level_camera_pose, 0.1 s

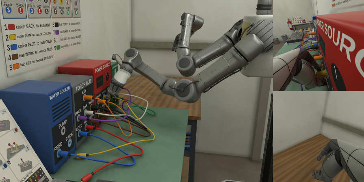R 263 215 1842, -41 91 -12, -21 3 98, 18, tips 15 27 134, 16 75 136, 7 47 80, -11 43 71. L -137 375 1260, -46 89 7, 10 -3 99, 8, tips 16 -33 134, 17 -66 136, 7 -48 68, -12 -47 60. Base. Camera 507, 0 27 96, 100 0 0
R566554710459591488479503598018t500500500i500500500m500500500r500500500 L466594565454589507510497599008t500500500i500500500m500500500r500500500 B500500500

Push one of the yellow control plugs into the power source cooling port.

L466594565454589507510497600018t499507500i499491499m500500505r500501504
